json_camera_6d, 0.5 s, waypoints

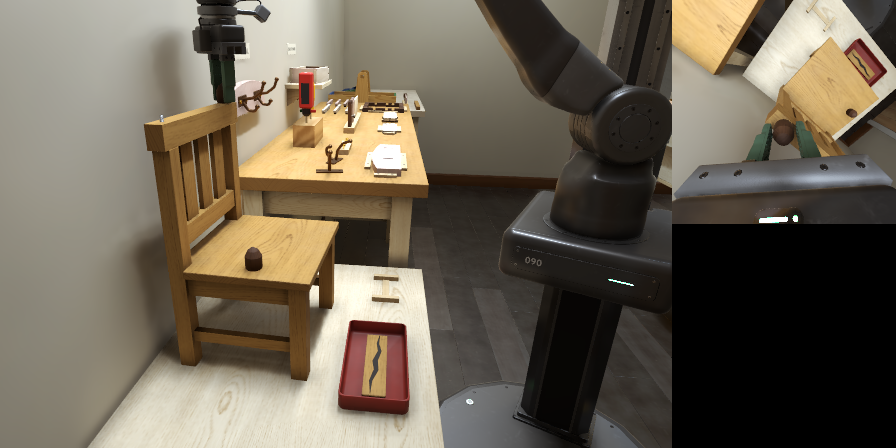R -213 -245 872, -1 93 36, 62 29 -73, 33. Base. Camera 531, 1 -93 -37
{"arm": {"position": [-0.213, -0.245, 0.872], "rotation": [0.782, -0.222, 0.582, 0.623, 0.288, -0.727], "gripper": 0.033}, "base": [0.000, 0.000, 0.000]}

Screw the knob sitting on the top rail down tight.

{"arm": {"position": [-0.212, -0.245, 0.872], "rotation": [0.085, -0.362, 0.928, 0.996, 0.040, -0.076], "gripper": 0.019}, "base": [0.000, 0.000, 0.000]}
